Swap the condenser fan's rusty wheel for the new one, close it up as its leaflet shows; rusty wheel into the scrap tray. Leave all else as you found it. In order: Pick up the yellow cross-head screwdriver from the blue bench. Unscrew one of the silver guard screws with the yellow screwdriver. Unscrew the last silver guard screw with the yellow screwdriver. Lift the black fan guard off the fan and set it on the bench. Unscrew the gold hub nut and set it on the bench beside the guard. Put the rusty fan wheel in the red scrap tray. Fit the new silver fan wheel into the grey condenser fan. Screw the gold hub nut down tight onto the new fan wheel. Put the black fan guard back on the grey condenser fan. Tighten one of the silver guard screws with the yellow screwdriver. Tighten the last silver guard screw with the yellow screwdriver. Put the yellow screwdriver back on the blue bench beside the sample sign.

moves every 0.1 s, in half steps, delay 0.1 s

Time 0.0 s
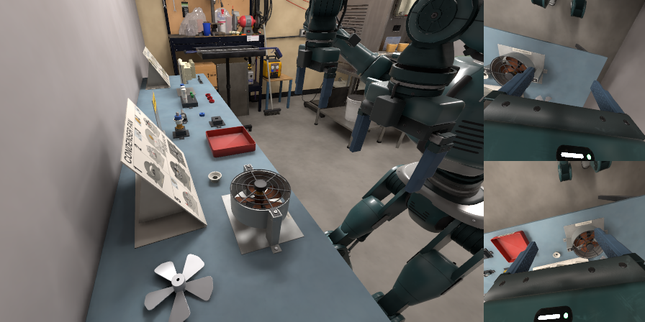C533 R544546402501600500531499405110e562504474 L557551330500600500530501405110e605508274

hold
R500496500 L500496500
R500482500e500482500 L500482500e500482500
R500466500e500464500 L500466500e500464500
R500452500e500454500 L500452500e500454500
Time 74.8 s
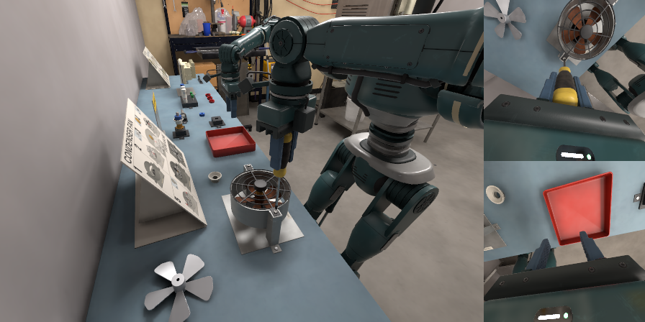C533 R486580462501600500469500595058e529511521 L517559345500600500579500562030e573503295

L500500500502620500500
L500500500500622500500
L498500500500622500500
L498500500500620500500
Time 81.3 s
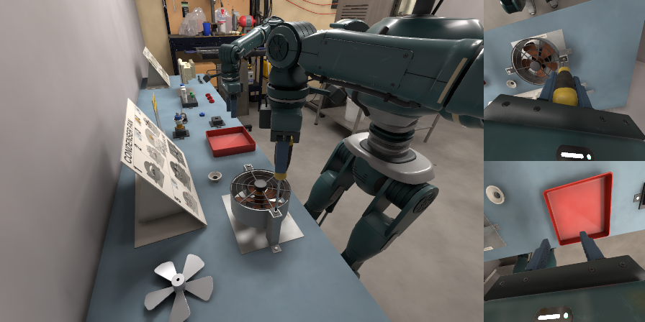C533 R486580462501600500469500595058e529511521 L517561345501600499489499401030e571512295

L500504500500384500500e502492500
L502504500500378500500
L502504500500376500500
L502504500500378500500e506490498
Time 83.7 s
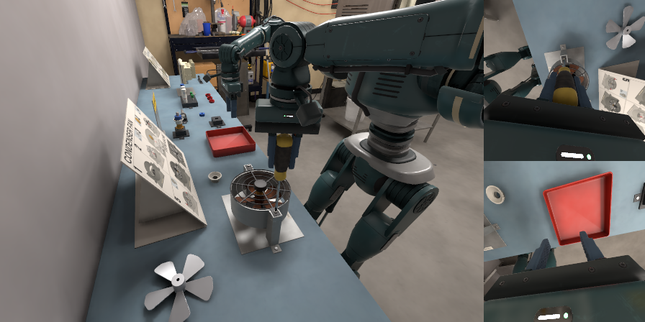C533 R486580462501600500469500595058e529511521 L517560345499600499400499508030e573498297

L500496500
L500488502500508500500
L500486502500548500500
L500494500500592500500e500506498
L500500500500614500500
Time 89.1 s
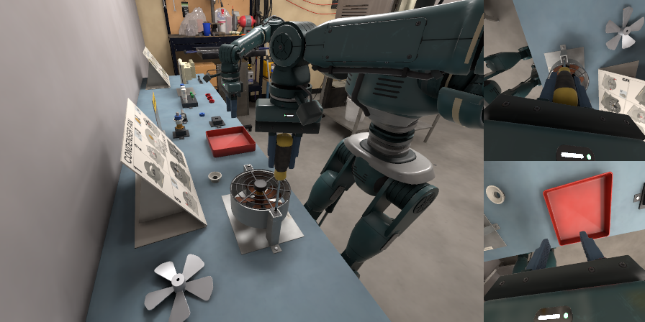C533 R486580462501600500469500595058e529511521 L517560345499600498400499507029e573499297

L500486500500548500500e504494500
L500492500500592500500e504502496
L500498500500614500500e502512494
L500500500500620500500
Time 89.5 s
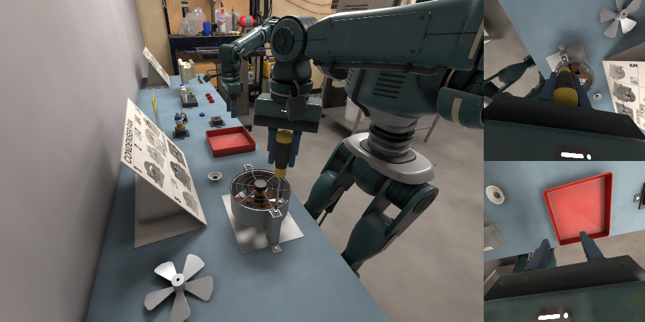C533 R486580462501600500469500595058e529511521 L517558345499600498408499540029e573499296

L500500500500622500500
L500500500500620500500
L500500500502620500500
L498500500502620500500e500510496
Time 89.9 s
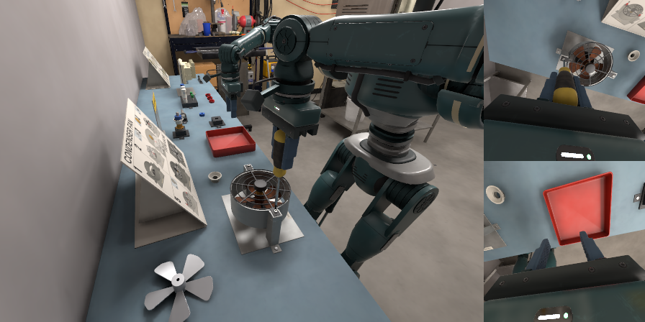C533 R486580462501600500469500595058e529511521 L517558345497600500471500596029e574503295

L498500500500620500500
L500500500500622500500
L500500500500622500500
L500498500500620500500
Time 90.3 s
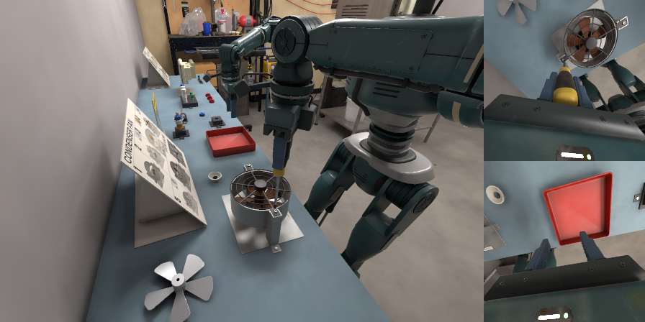C533 R486580462501600500469500595058e529511521 L517559345498600502555499584029e573506294

L500498500500620500500e496506502
L500500500500620498500
L500500500500622498500
L500500500502622500500
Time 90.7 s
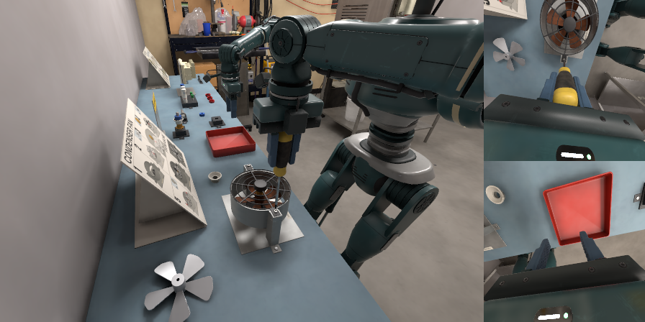C533 R486580462501600500469500595058e529511521 L517558345500600502599499513029e573508294

L500500500502620500500
L500500500500622500500e496504502
L500500500500622500500
L500498500500620500500
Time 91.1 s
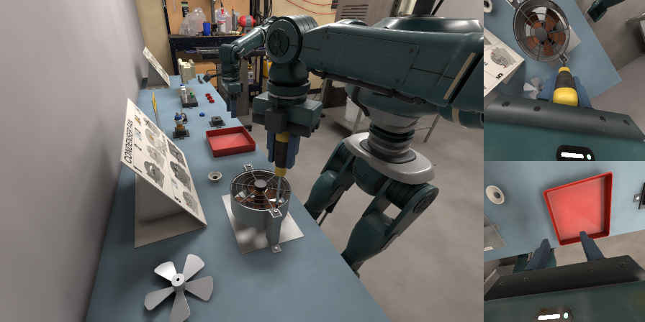C533 R486580461501600500469500595058e529511521 L517558345502600501573499432029e571510295

L500498500500622500500
L500502500500614498500
L500508500500572498500
L500516500500520500500
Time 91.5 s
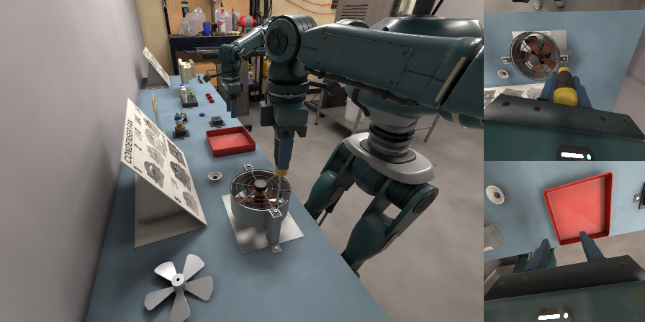C533 R486580462501600500469500595058e529511521 L517558345502600499497499400029e570512295

L500512500500458502500e504496498
L502508500500408500500
L502504500500382500500
L502504500500378498500
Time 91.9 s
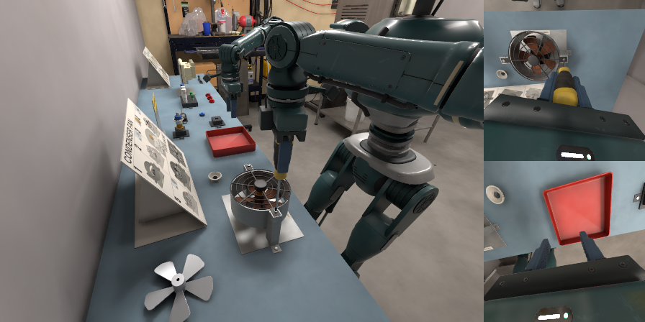C533 R486580462501600500469500595058e529511521 L517560345502600499517499401029e571512295

L502504500502378498500
L500504502502380500500e508488496
L500504502500380500500
L500504502500378500500
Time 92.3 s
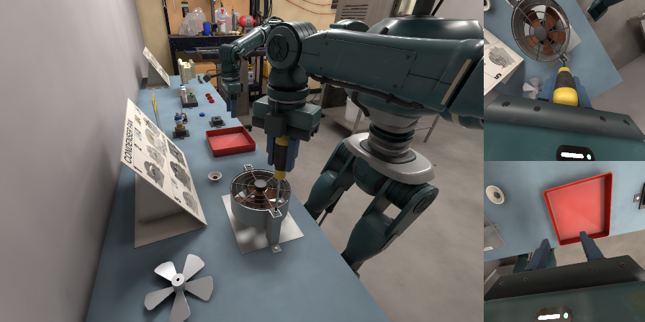C533 R486580461501600500469500595058e529511521 L517560345502600501586499449029e572511294

L500504502502378500500
L500504500502380500500
L500504502500378500500
L500504502500378500500e506488498
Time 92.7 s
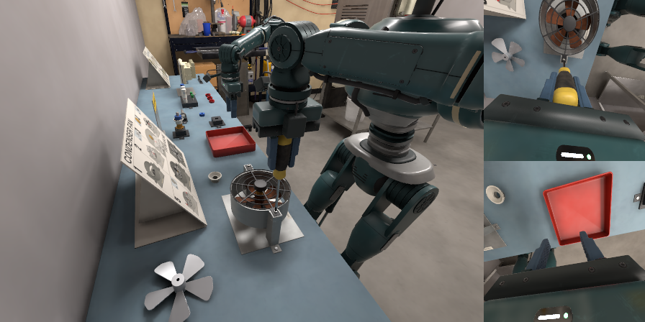C533 R486580462501600500469500595058e529511521 L517560345500600502594499533029e572509294

L502504502500380502500
L502504500500378502500
L500504500500380500500e502488502
L500504500500378500500
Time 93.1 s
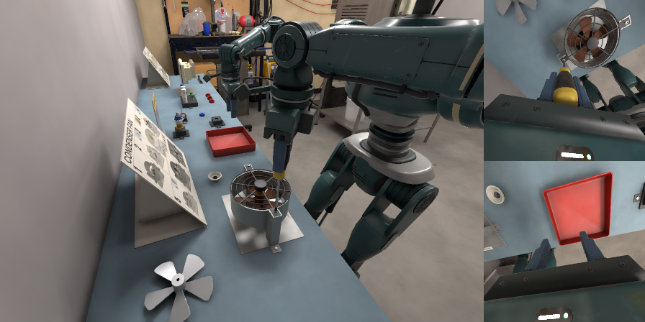C533 R486580462501600500469500595058e529511521 L517560345497600501535500594029e573507294

L500504500500378500500
L500506500500380500500e498484506
L500506500500378500500
L500504500500378500500
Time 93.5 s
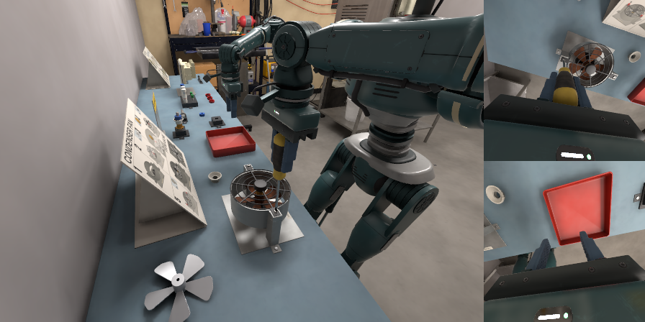C533 R486580462501600500469500595058e529511521 L517560345497600499450499587029e573504295

L502504500500380500500
L502504500500380500500
L500504500500380500500e496486508
L500504500500386500500
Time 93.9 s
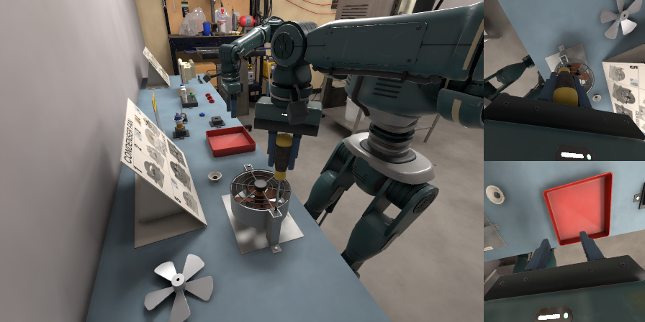C533 R486580462501600500469500595058e529511521 L517560345498600497402499518029e573501296

L500504500500426498500
hold
hold
L502504500500500500500
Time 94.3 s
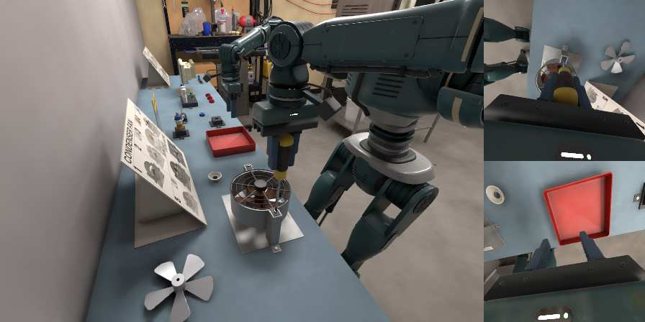C533 R486580462501600500469500595058e529511521 L517560345500600497407499464029e572499297

hold
hold
R507498468 L500496500500506498500
R515494432 L500484498500512498500
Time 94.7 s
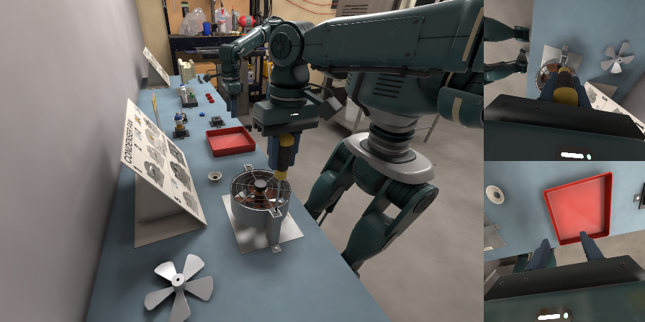C533 R486580462501600500469500595058e529511521 L517560345500600497407499464029e573499297

R522490397 L502464494500512500500
R527488377498500502500 L510450484502510500500
R531490367e440468405 L529450455502514500500
R533490365e444468393 L548458425502522500500
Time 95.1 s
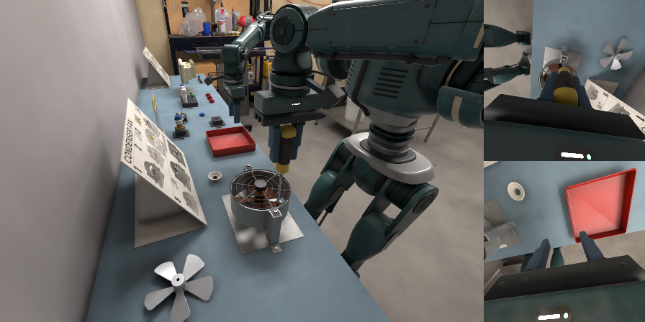C533 R491579443500600500469500595058e520507510 L518554344500600497404499471029e574497296

R531490363e449474385 L564472403504526500500
R531492363e457482383 L568482396504526498500
R531496363e465488377 L556492413502522498500
R531498363e475494373 L541496435500516498500
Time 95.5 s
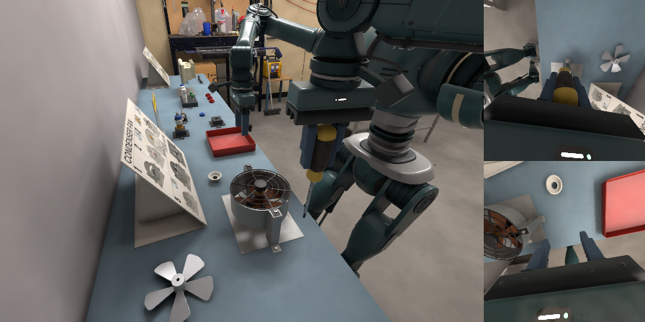C533 R498577415500600500469500595058e509501486 L530548326500600500401500487029e593500286

R531500365 L523498465500508500500
R529504369
R529510373
R525518385
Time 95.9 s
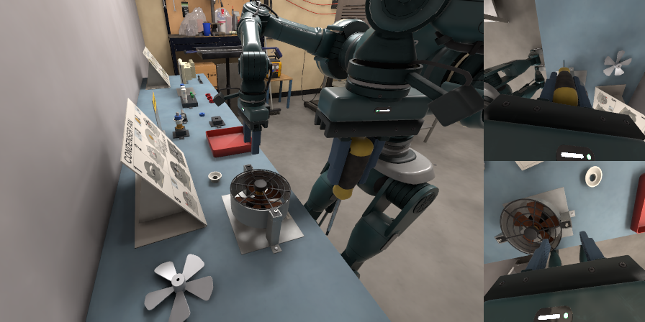C533 R505577386500600501470500595058e506501458 L536547317500600500400500495029e601502283

R518528418498498502500
R509536456
R502530484
R498518496
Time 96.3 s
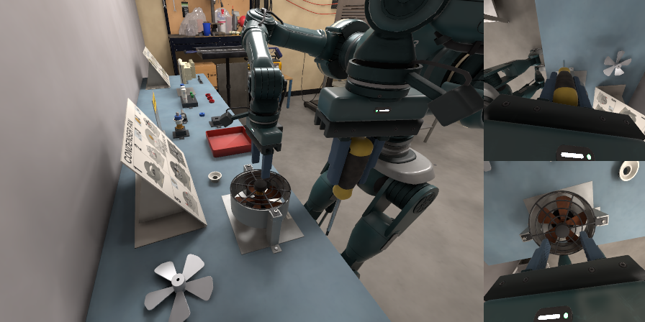C533 R509582369500600500469500595058e508506441 L536547317500600500400500495029e601502283

R498508500 L500500500500502500500
hold
hold
hold
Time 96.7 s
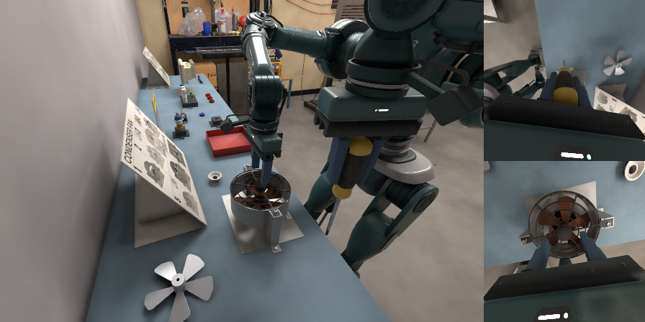C533 R509585368500600500469500595058e508508440 L536547317500600500400500496029e601502283

hold
R502518500
R504536500500502498500
R506544502
R504540500
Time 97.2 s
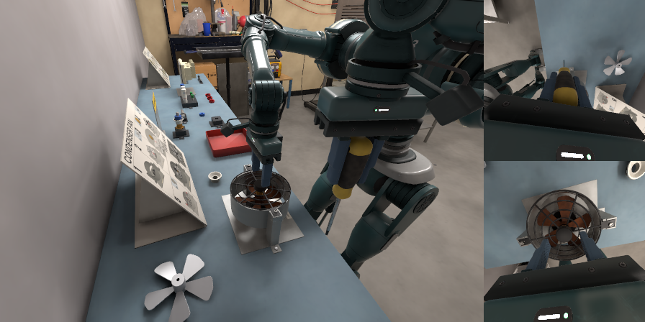C533 R510588368500600500469500595058e508510439 L536547317500600500400500496029e601502283

R502528500
R500516500
hold
hold
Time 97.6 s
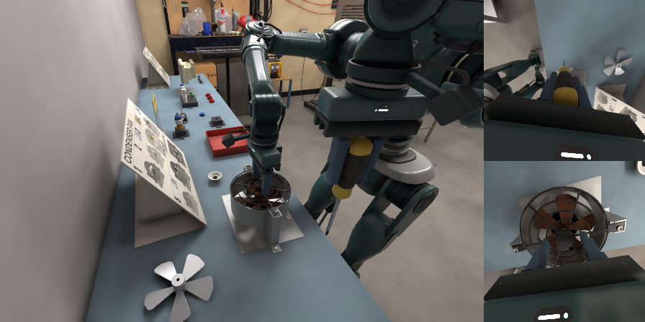C533 R510594368500600500470500595058e508513439 L536547317500600500400500496029e601502283

R500500500500500500460
R500500500500500500460
R500500500500500500460
R500500500500500500460
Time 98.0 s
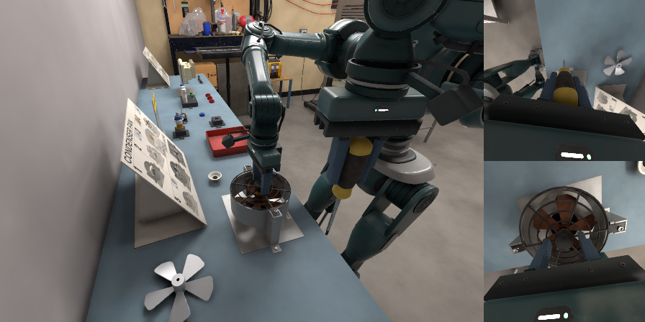C533 R510595368500600500470500595047e508513439 L536547317500600500400500496029e601502283

R500500500500500500462
hold
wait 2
R500496500
R500492500
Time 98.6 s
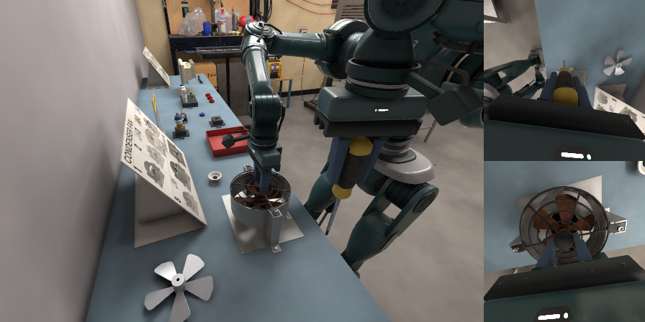C533 R510595368500600500470500595034e508513439 L536547317500600500400500496029e601502283

R500488500
R500488500
R500488500
R500490500
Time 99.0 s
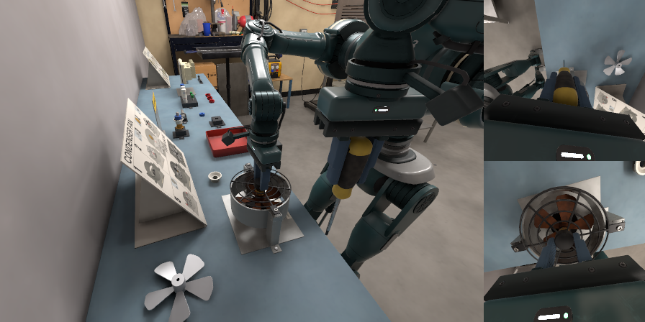C533 R510593368500600500470500595034e508512439 L536547317500600500400500496029e601502283

hold
hold
hold
R500468502500498500500
R500432504500496500500
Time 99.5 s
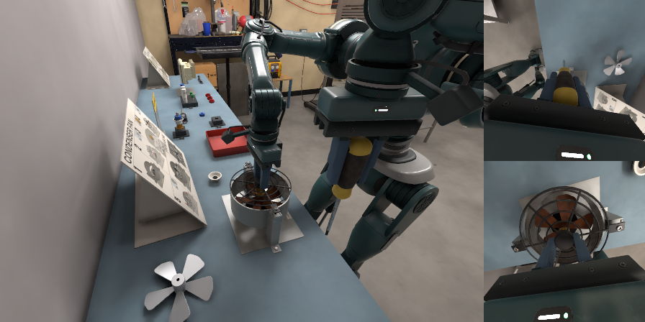C533 R510592368500600500470500595034e508512439 L536547317500600500400500496029e601502283

R498398512500490500500e505442528
R499384528500486500500e507434538
R495380550500484500500
R496392572502484500500
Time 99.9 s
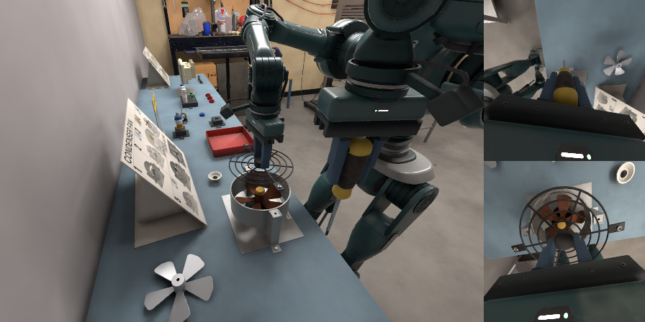C533 R510573371500600499464501593034e509501444 L536547317500600500400500496029e601503283

R492418596502482500500
R493452614500482500500
R491494622500484498500
R491530622502484498500
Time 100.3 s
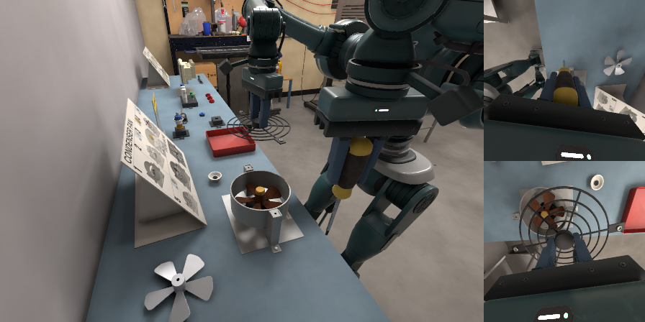C533 R508556389500600499452500588034e509493464 L536547317500600500400500496029e601503283

R490568610502484500500
R492592594502482500500e506544584
R496610576502482500500e503550562
R495618560502484500500e501552546
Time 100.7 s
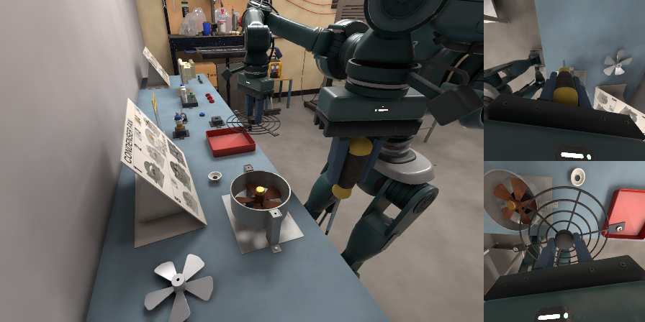C533 R506568412500600500442500581034e510500486 L536547317500600500400500496029e601503283

R497624546500484500500e497560524
R497628534500482500500e494558514
R498628522500482500500
R500626514500484500500
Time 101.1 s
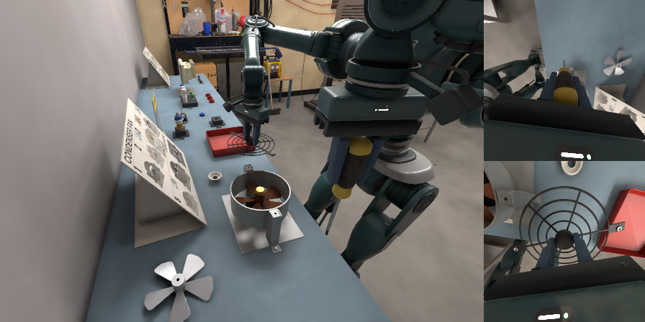C533 R505593422500600500432500574034e509512493 L536547317500600500400500496029e601502283

R500604508500488502500
R500576504500492502500
R500542500
R500518500
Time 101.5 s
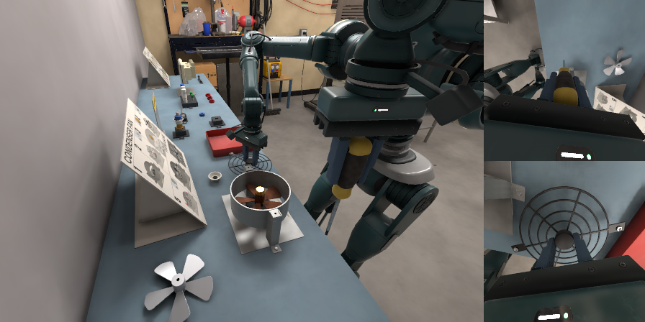C533 R505616424500600500426500567034e507523490 L536547317500600500400500496029e601503283

R500504500
hold
hold
R500504500
R500510500
